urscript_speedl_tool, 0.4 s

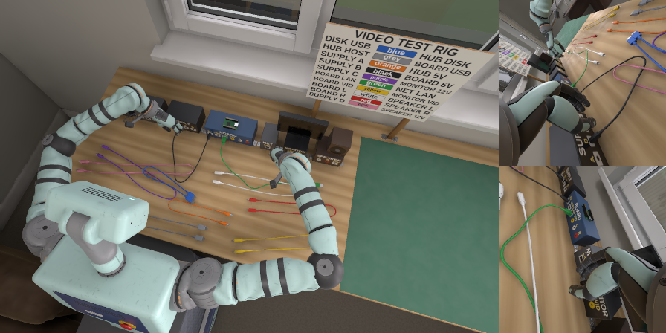R 91 954 403, 10 99 5, -42 0 91, 24, tips 12 21 104, 20 58 105, 6 57 105. L -301 942 532, 2 100 6, -97 0 26, 21, tips 13 -22 104, 20 -55 105, 6 -56 105. Base. Camera 1792, -1 93 38, 100 1 0

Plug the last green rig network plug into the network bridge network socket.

speedl(in_tool([-0.181, -0.175, 0.036, 0.12, -0.07, 0.89]), a=5) # right
rq_move(177) # right
set_thumb([0.000, 0.000, 0.000]) # right
set_index([0.000, 0.000, 0.000]) # right
set_middle([0.000, 0.000, 0.000]) # right
speedl(in_tool([0.000, 0.000, 0.000, 0.00, 0.00, 0.00]), a=5) # left
rq_move(190) # left
set_thumb([0.000, 0.000, 0.000]) # left
set_index([0.000, 0.000, 0.000]) # left
set_middle([0.000, 0.000, 0.000]) # left
set_base([0.000, 0.000, 0.000])
